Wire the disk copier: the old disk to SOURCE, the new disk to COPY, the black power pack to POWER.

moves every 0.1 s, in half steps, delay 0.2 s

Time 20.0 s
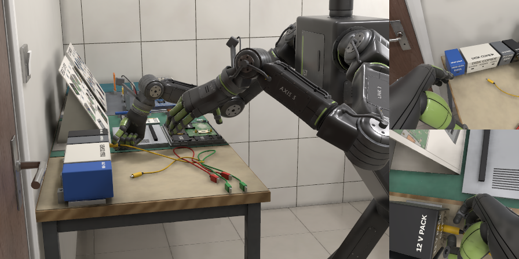C515 R436620665446563445496564577016t517524607i518567608m506544566r490543558l478541551e529595705 L500580571490582556598500518096t515512623i521394624m504394625r487393622l472396602e587577512

Ri499500500m500500504r500501503
Rm500500503r500500502l500501503
Rl500500502
R503496503r500499502
R511486512
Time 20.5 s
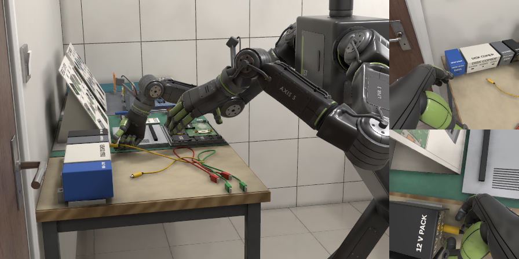C515 R436620665446563445496564577019t517523606i517571608m506543574r490541564l478539558e529595705 L500580571490582556598500518096t515512623i521394624m504394625r487393622l472396602e587577512

R522472522
R537454529
R547442531
R554432527e510494539
R557426519
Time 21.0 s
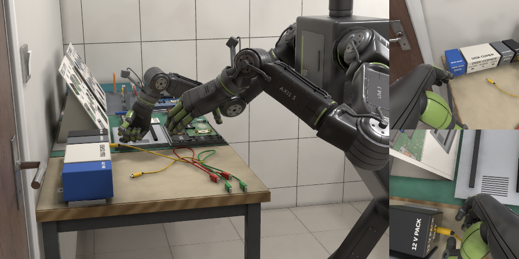C515 R441614670445563445496564577019t517523606i517571608m506543574r490541566l478539559e531595709 L500580571490582556598500518096t515512623i521394624m504394625r487393622l472396602e587577512

R551434513
R542446508
R530460506
R522472503
R512484502
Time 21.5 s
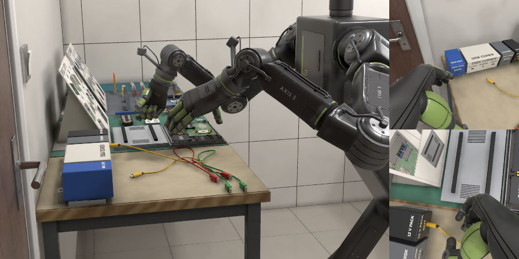C515 R454597674445563445496564577019t517523606i517571608m506543574r490541566l478539559e533594716 L500580571490582556598500518096t515512623i521394624m504394625r487393622l472396602e587577512

hold
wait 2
Rt501500501i500501502
Rt501495508i498508510
Rt502483516i498521516
Rt499472516i499527513
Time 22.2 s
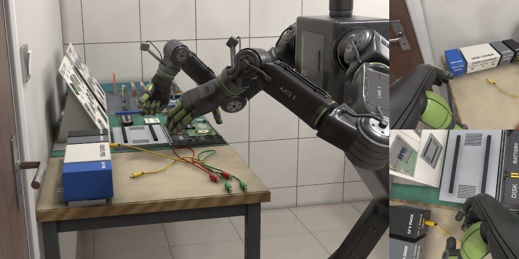C515 R456595674446563445496564577019t517523606i517571608m506543574r490541566l478539559e532594717 L500580571490582556598500518096t515512623i521394624m504394625r487393622l472396602e587577512

Rt500472508i501521505
Rt497482500i501512499
hold
Ri500503499
hold
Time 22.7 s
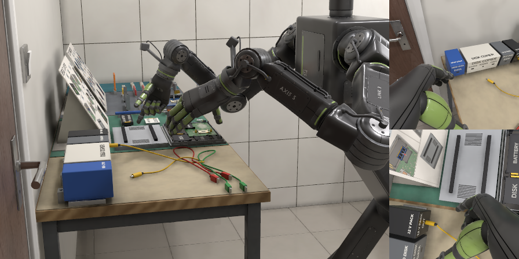C515 R456595674446563445496564577068t517490624i515603625m506543574r490541566l478539559e532594717 L500580571490582556598500518096t515512623i521394624m504394625r487393622l472396602e587577512

hold
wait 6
R504500493501492503500t500510501i500490502
R506504483503482503500t500516501i500482502
R508508471504472506500t500515501i500484501
R510510463506466508500t500513500i500488500
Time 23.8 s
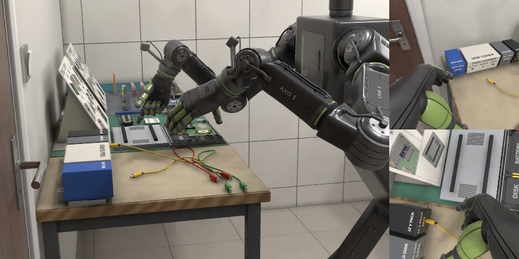C515 R456595672447563443492563577062t515494624i515599625m506543574r490541566l478539559e533594717 L500580571490582556598500518096t515512623i521394624m504394625r487393622l472396602e587577512

R513512454508458509500t500514500i500488500
R515512448509452510500t500513500i500488500e503498509
R518514447509450511500t500511500i500488500
R522514448508450513500t500509500i500488500
R527516450508452513500t500509500i500488500
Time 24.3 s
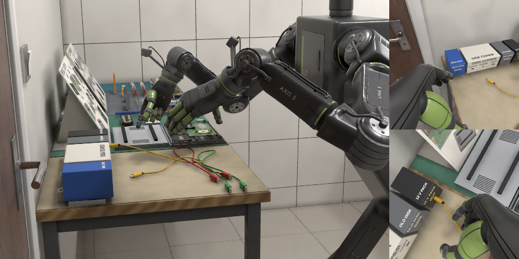C515 R460599660466565431460556572028t515516624i515576625m506543574r490541566l478539559e534594718 L500580571490582556598500518096t515512623i521394624m504394625r487393622l472396602e587577512

R530516449508452513500t500509500i500495500
R532516450506450513500t500509500i500494500
R535516453506452515500t500507498i501490497m500500499r500500499
R539518454506452515500t500503500i500497500m500501500r500499500
R541518455505452516500t500509497i501491497m500500499r500500499l501500499
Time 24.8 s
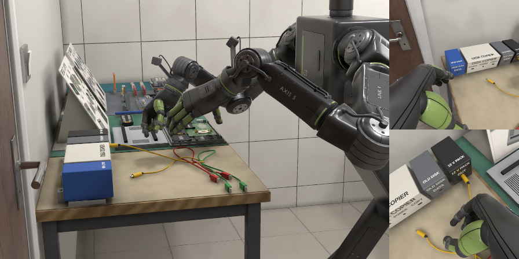C515 R468604646492568427425544549008t515530625i515563626m506543574r490541566l478539559e536596720 L500580571490582556598500518096t515512623i521394624m504394625r487393622l472396602e587577512

R543518455503452516500t502520493i503482493m500500497r500500497l501501498
R547518455502452518500t500502500i500498500m500500501r500500501l500501500
R550518458502452520500t501505499i501496499m500500499r500500499l500500499e509500511
R553518461500452519500t499492503i498510503m500500502r500500502l500500502
R555516463499452521500
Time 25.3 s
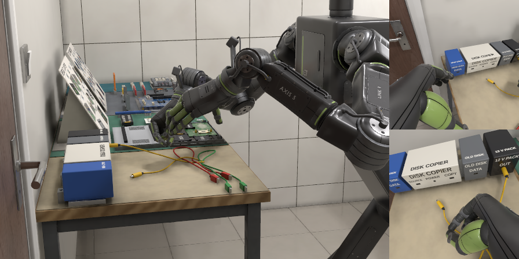C515 R480610633513571431405529512000t516539622i517553623m506543573r490540565l479539558e539597721 L500580571490582556598500518096t515512623i521394624m504394625r487393622l472396602e587577512

R556516464497454520500l500500501
R558516467497456520500
R554514472496462520500i500501500
R546512477494468517500
R537508483495474515500
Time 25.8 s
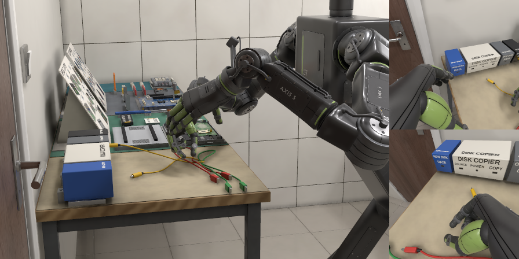C515 R495615623528575440405511470005t515532625i515561625m506543574r490540566l479539560e542598724 L500580571490582556598500518096t515512623i521394624m504394625r487393622l472396602e587577512

R527504488496480511500
R522504492497486508500
hold
hold
hold
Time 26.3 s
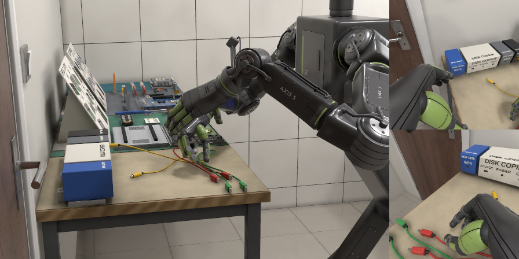C515 R503618619531576443412500452005t515532625i516561625m506543574r490540566l479539560e544599725 L500580571490582556598500518096t515512623i521394624m504394625r487393622l472396602e587577512

R510504489500500500500
R519510475
R524518468500498500500
R523522470
R518526477
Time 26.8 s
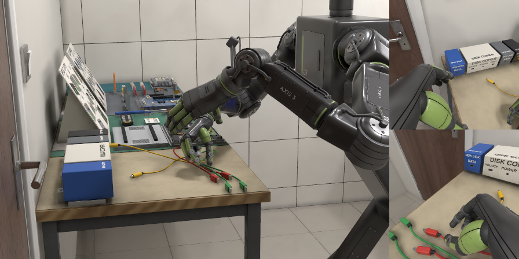C515 R505619616531576443412500452005t515532625i516561625m506543574r490540566l479539560e544600723 L500580571490582556598500518096t515512623i521394624m504394625r487393622l472396602e587577512

R511526485
R507520492
R505512497
R503506499
R502502501
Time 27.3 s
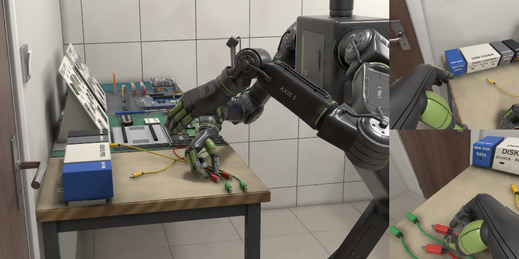C515 R508626611532576444413500451005t515532625i516561625m506543574r490540566l479539560e546604718 L500580571490582556598500518096t515512623i521394624m504394625r487393622l472396602e587577512

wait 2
Rt500506500i501495500
hold
Rt499507499i500495500
Rt499507499i500495500
Rt499507498i500495499
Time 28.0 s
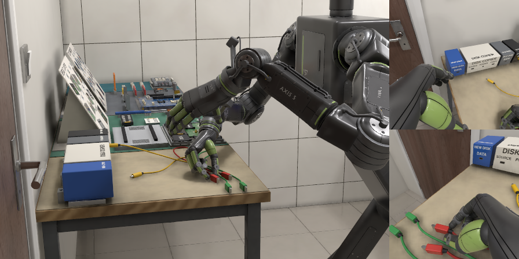C515 R508626611532576444413500451001t516534625i516558626m506543574r490540566l479539560e546605718 L500580571490582556598500518096t515512623i521394624m504394625r487393622l472396602e587577512

Rt500514495i502489495m500500497r500500498l500500498
Rt501521491i503482491r500500497l501500497
Rt501522491i504480491m500500497r500500497
Rt501521492i504481492m500500497r500500497l501501497
Rm500500497r500500497
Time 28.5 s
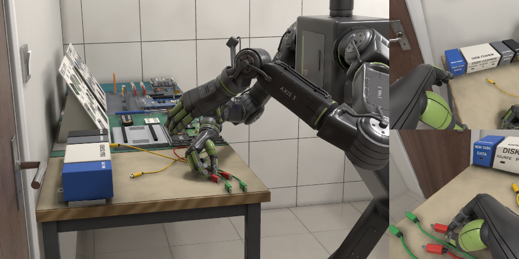C515 R508626610532576444413500451000t516538624i516555625m506544572r490540564l479539558e547605718 L500580571490582556598500518096t515512623i521394624m504394625r487393622l472396602e587577512

Rm500500497r500500497l500500498
Rm500500497r500500497l500500498
hold
Rm500500497r500501497l500501498
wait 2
Rm500501498r499501499l500501499
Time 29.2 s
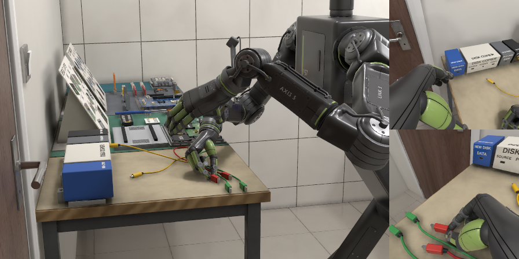C515 R508626610532576443413500451000t516539624i516555625m507544565r491541558l479541552e547605718 L500580571490582556598500518096t515512623i521394624m504394625r487393622l472396602e587577512

hold
R501498503
R501494503r500502499
R501488503t501517493i503483493
R502478501t500511496i502489496m500500499l500500499
R502472501t500509497i502491497
R501472503
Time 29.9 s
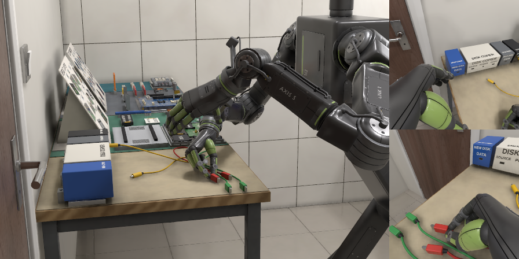C515 R508625611531576444413500451000t516539624i516555625m507545563r490543556l478542551e546605718 L500580571490582556598500518096t515512623i521394624m504394625r487393622l472396602e587577512

R501478503t500510497
hold
R502496501
hold
hold
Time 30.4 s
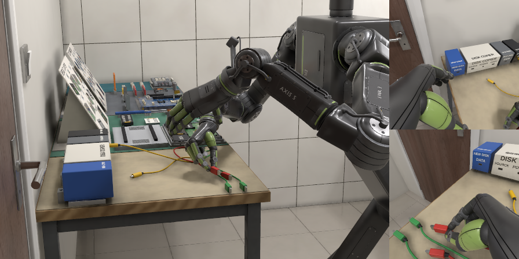C515 R508620611531576444413500451000t516539624i517556626m507545562r490543556l478542550e545604718 L500580571490582556598500518096t515512623i521394624m504394625r487393622l472396602e587577512

R495492503497506495500
R489488502496512488500
R482482502492518480500
R477478501489522475500
R472476501487528468500
R470474501484532465500
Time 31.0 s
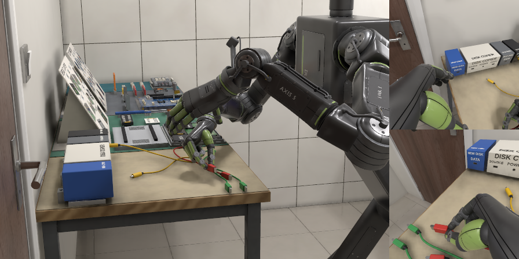C515 R506618610533572439409506458000t516539624i517556626m507545562r490543556l478542550e545604717 L500580571490582556598500518096t515512623i521394624m504394625r487393622l472396602e587577512

R470478501485534463500
R468484500485534463500
R468488500485534463500e504512480
R470490502484534465500
R470492501484534465500
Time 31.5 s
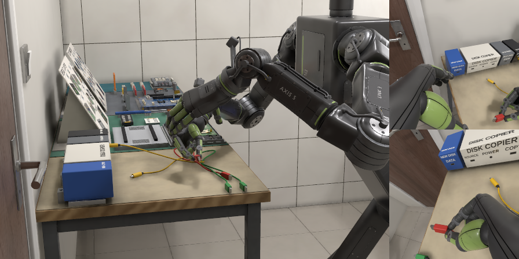C515 R498612609532552421407532483000t516539624i517556626m507545562r490543556l478542550e546607711 L500580571490582556598500518096t515512623i521394624m504394625r487393622l472396602e587577512

R470494501485534463500
R471496499485534463500
R471496499484534465500
R471496499484534465500
R473496499484534465500
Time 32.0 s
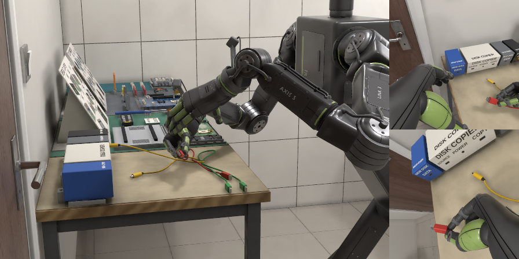C515 R489610608518530406420561504000t516539624i517556626m507545562r490543556l478542550e548610705 L500580571490582556598500518096t515512623i521394624m504394625r487393622l472396602e587577512

R473496499485534463500e499504472
R473496497485534463500e485494489
R473498497485534463500e477486499
R472502497485534463500e481490494
R472504497484534465500e482490490
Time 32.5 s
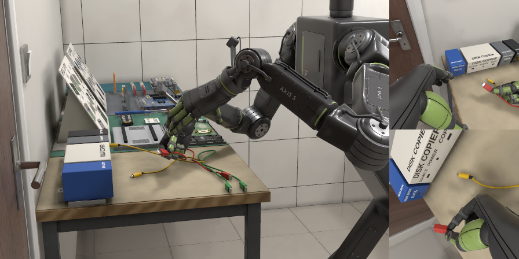C515 R480609607494514401448584515000t516539625i517556625m507545562r490543556l478542550e549612697 L500580571490582556598500518096t515512623i521394624m504394625r487393622l472396602e587577512

R474506495484534465500e487494483
R473510497485532463500
R473514497485532463500
R474514495486532466500
R474516495487530470500
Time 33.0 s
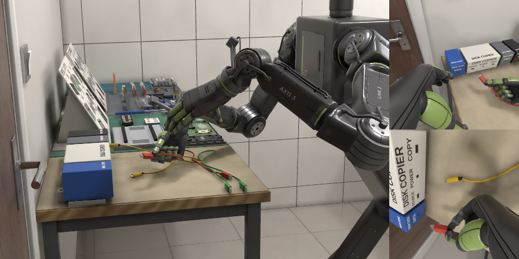C515 R471610606467507406484598512000t516539625i517556625m507545562r490543556l478542550e545610694 L500580571490582556598500518096t515512623i521394624m504394625r487393622l472396602e587577512

R468518495491522478500
R460518495494512487500
R461514495497506495500
R472510497
R485504501
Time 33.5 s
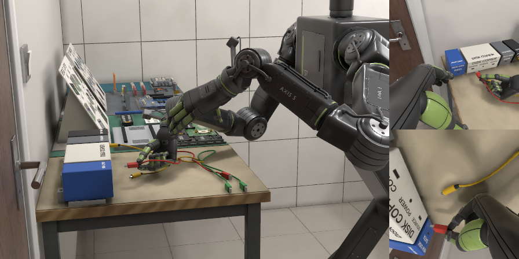C515 R461616605448507415510600503000t516539625i517556625m507545562r490543556l478542550e544609684 L500580571490582556598500518096t515512623i521394624m504394625r487393622l472396602e587577512

hold
hold
hold
R498502499498500499500
R495506496498502499500
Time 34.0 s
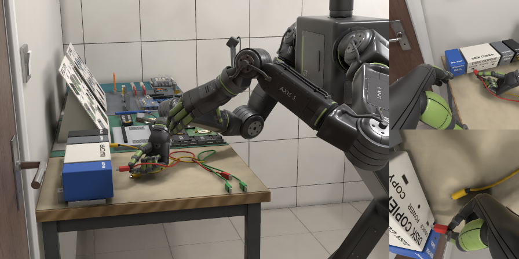C515 R457617604447507415510599503000t516539625i517556625m507545562r490543556l478542550e542608682 L500580571490582556598500518096t515512623i521394624m504394625r487393622l472396602e587577512

R495506496498502499500
R497506497498502499500
hold
hold
hold
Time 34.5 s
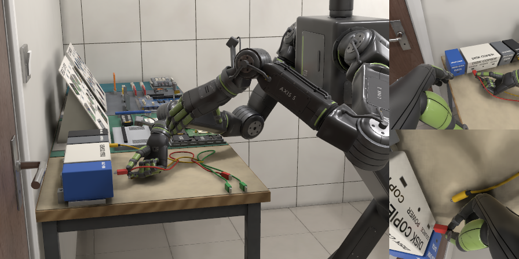C515 R455619603446507416511599501000t516539625i517556625m507545562r490543556l478542550e542608681 L500580571490582556598500518096t515512623i521394624m504394625r487393622l472396602e587577512

R499498504
R494498504
R492498504
R493498502
R494496500
R492494499
R492494499t501512496i501488496
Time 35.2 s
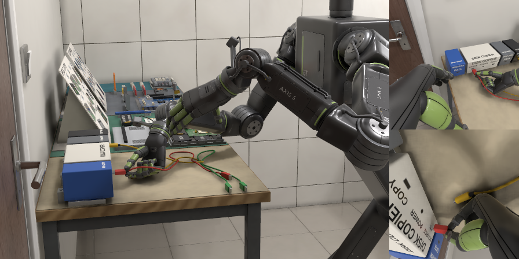C515 R454619603446507416511599501000t516539624i517556625m507545562r490543556l478542550e541607681 L500580571490582556598500518096t515512623i521394624m504394625r487393622l472396602e587577512

Rt501514495i501486495
Rt502516494i503484494
R495496503t502518493i503483493
Rt503520493i504481492
R493494502t504530486i505471485m500500501r500500501l501500501
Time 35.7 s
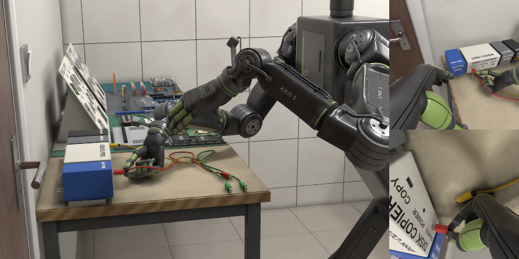C515 R453619603447507416511599501000t514539624i516555626m507545562r490543556l478542550e540606680 L500580571490582556598500518096t515512623i521394624m504394625r487393622l472396602e586577512

R489494501t506538478i508463476
R487492500t507539477i509461475
R483490501r500500499
R480490502t507538477
R481490500
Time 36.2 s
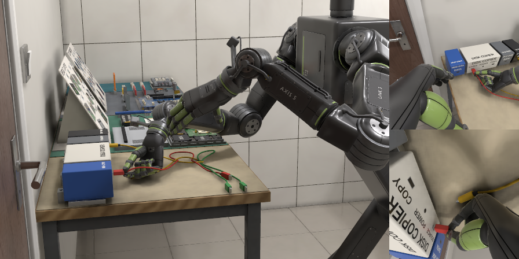C515 R453619603447507416511599501000t514541624i516555625m507545563r490543557l478542551e539606680 L500579571490582556598500518096t515512623i521394624m504394625r487393622l472396602e586577512

R481488500
R478488497
R473486497
R472486497
R470486496
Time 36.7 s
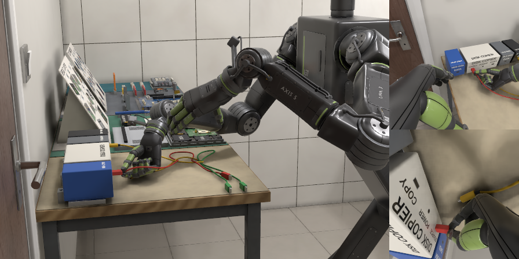C515 R451619603447508416512599502000t513542623i516557626m507545563r490543556l479542551e538604679 L501579571489582556598500518096t515512623i521394624m504394625r487393622l472396602e586577512

R470486496
hold
Rt507533482i508462478
Rt506528485i507466482
R475488498t505523489i506471486m500500501r500499501
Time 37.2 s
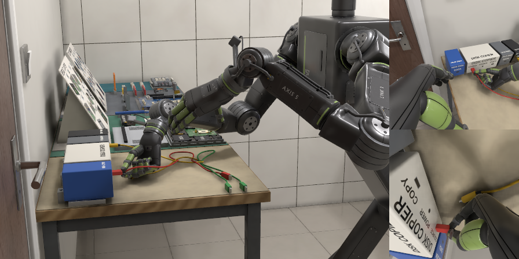C515 R451618603448509415513599502000t513543623i516557626m507545563r490543556l479542551e537604679 L501579571489582556598500518096t515512623i521394624m504394625r487393622l472396602e587577512

R485490499t504518492i504476490m500499502r500499502l500499501e498500506
R496494501t503513495i503481493m500499503r500499502l500499502e505506510
R504496501t504514494i504480492r500499502
R508498503t503516494i504479492m500500502l501500502
Rt503517493i503478491r500500501
Rt499513495i496485494r500500501
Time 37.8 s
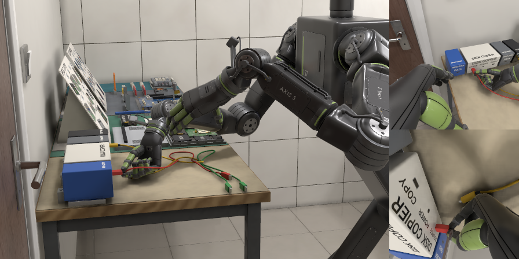C515 R452619603447508416512599501000t514542623i517557626m507544566r490542558l478541553e538605680 L500580571490582556598500518096t515512623i521394624m504394625r487393622l472396602e586577512

R499494504499500504500t498508497i497491496m500500501r500500502l500499501
R504496501t501510497i502489496m500500502
Rt501511496i502488496m500500501
Rt501513495i502487495m500500499r500500499
Rt501514495i502485495l500501499
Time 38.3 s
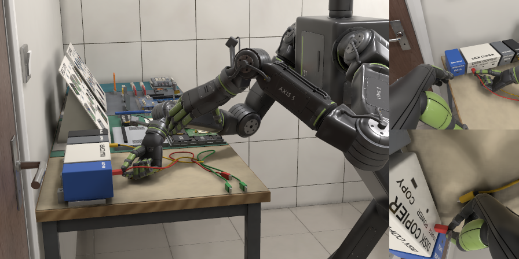C515 R452619603446507416510599501000t515539624i516556626m507544568r490541561l479540555e539606681 L500580571490582556598500518096t515512623i521394624m504394625r487393622l472396602e586577512

Rt501512496i502487495
Rt501504498i501495498m500500502r500500502l500500502
Rt500496499i500503499m499500505r500499505l501499504
Rt500493500i499506500m499500505l500500503
Rt499493500m500499504r500499503l500500502
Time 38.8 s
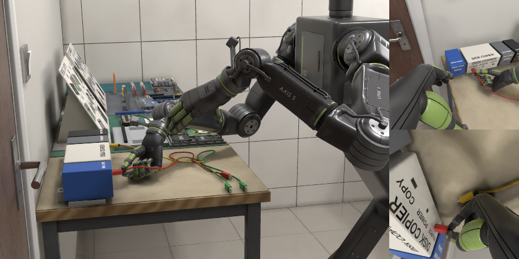C515 R452619603446506416510599501000t515539624i516556626m507544569r490541561l478540555e539606681 L500580571490582556598500518096t515512623i521394624m504394625r487393622l472396602e587577512

Rt500495501i499504500m500500502r500500502l500500502
Rt500499500i500501500
Rm500500501l500499502
R507498511
R516494527
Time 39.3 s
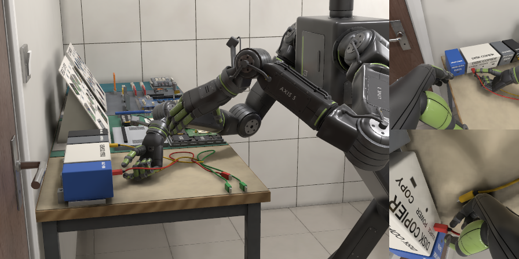C515 R452618603446506416510599501006t515532624i515561625m506544574r491540566l479540559e539606681 L500580571490582556598500518096t515512623i521394624m504394625r487393622l472396602e587577512

R533484541
R547468548
R551460536504494508500l500500499
R546462513514482522500
R539470492521474532500
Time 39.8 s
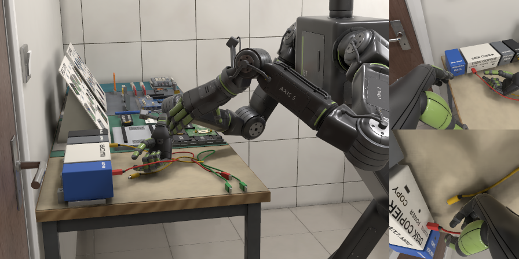C515 R460614611447506416510600501005t515532624i516561625m506544574r491540566l479539560e544610687 L500580571490582556598500518096t515512623i521394624m504394625r487393622l472396602e587577512

R531476483521472537500l501500500
R527482482523470537500
R531486483524470535500e486488523
R532488486524470535500
R534488486522470535500
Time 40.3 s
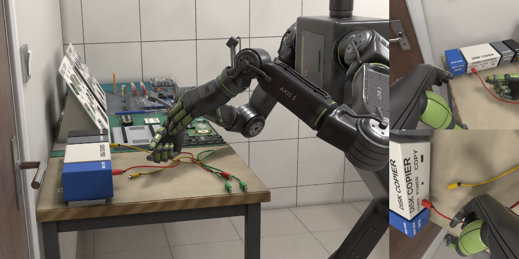C515 R470608607466511407477595519005t515532624i516561625m506544575r491540566l479539560e544610693 L500580571490582556598500518096t515512623i521394624m504394625r487393622l472396602e587577512

R537490485522470535500
R539494486524468535500
R542496489524468535500
R541498491522468535500
R543500491523468533500
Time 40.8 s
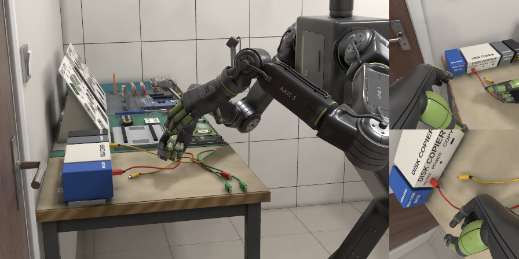C515 R480607603488525404442577527005t515532624i516561625m506544575r491540566l479539560e541607699 L500580571490582556598500518096t515512623i521394624m504394625r487393622l472396602e587577512

R544502494523468533500
R546506494523468533500e488484523
R546508496523468533500
R547508499523466533500
R550510502523466531500
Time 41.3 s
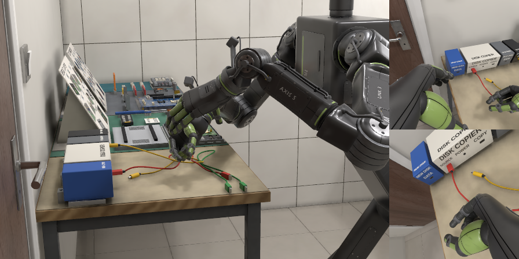C515 R492609601505544411415548519005t515532624i516561625m506544574r491540566l479539560e539604704 L500580571490582556598500518096t515512623i521394624m504394625r487393622l472396602e587577512

R549510504523466531500
R551512506523466533500
R549514506520466530500
R546514509518468527500
R541512510517472525500
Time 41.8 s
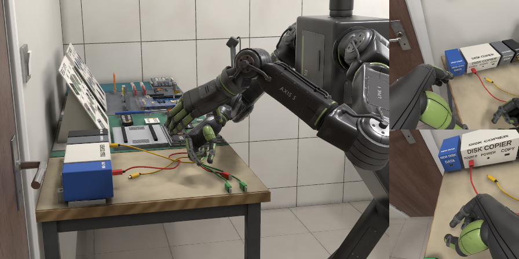C515 R505614602515566426402519497005t515532624i516561625m506544574r491540566l479539560e537601710 L500580571490582556598500518096t515512623i521394624m504394625r487393622l472396602e587577512

R535510510514476522500
R527508507511482516500
R521506507509488511500e491490508
R513502504504492506500
R505498504
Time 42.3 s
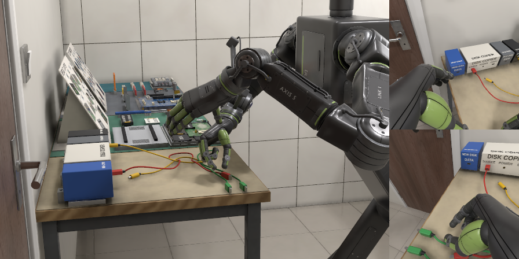C515 R514618604516578440403501477005t515532624i516561625m506544575r491540566l479539560e536598713 L500580571490582556598500518096t515512623i521394624m504394625r487393622l472396602e587577512

hold
R501498503500500500500
hold
R503502492
R506506477500502500500
R510514465500504500500
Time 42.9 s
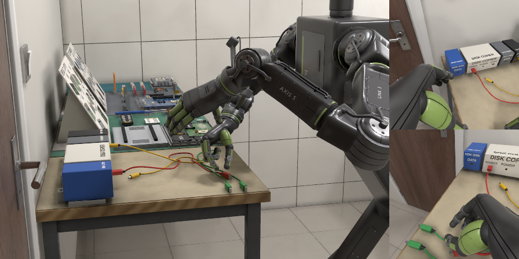C515 R515618604516579441403500474005t515532624i516561625m506544575r491540566l479539560e535597714 L500580571490582556598500518096t515512623i521394624m504394625r487393622l472396602e587577512

R512520460500506500500
R510524465
R508526477
R504524487
R503516492
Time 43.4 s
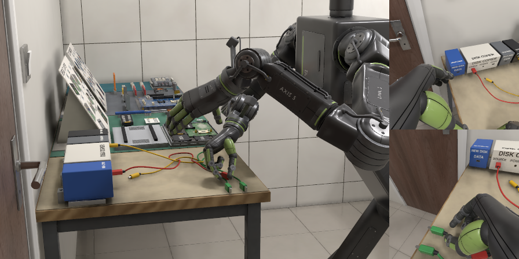C515 R517623596514579441403500477005t515532624i516561625m506544575r491540566l479539560e537602705 L500580571490582556598500518096t515512623i521394624m504394625r487393622l472396602e587577512

R503510497
hold
hold
hold
Rt500503501i501495500
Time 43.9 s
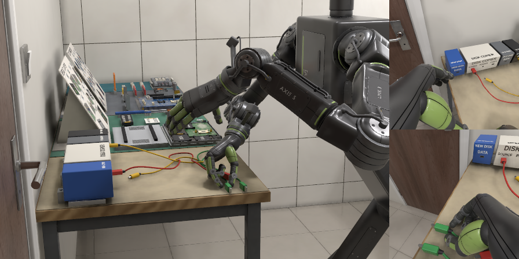C515 R517626593514579441403500477004t515533624i516561625m506544575r491540566l479539560e538604703 L500579571490582556598500518096t515512623i521394624m504394625r487393622l472396602e586577512

R502502501
Rt499504500i500495500
Rt499506500i500495500
Ri500497500
R500502500500502500500t500504499i501496499
Rt500511497i502489497m500500498r499500498l500500499
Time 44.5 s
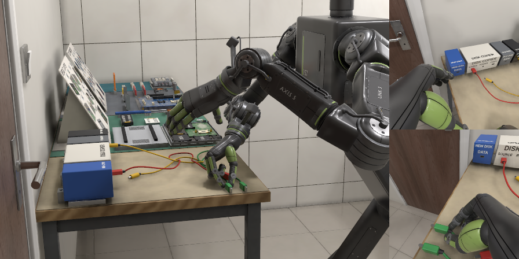C515 R518626593514579441403500477000t516535625i516556626m506544574r491540566l479539560e538604703 L500580571490582556598500518096t515512623i521394624m504394625r487393622l472396602e587577512

R501504503m500500497r499500497l500500498
Rt500512496i502489496m500500497l500500498
Rt500513496i502488496m500500497r500500497l500500498
Rt500514495i502487495m500500497l500500498
Rt500515495i502486495m500500497r500501497l500501498
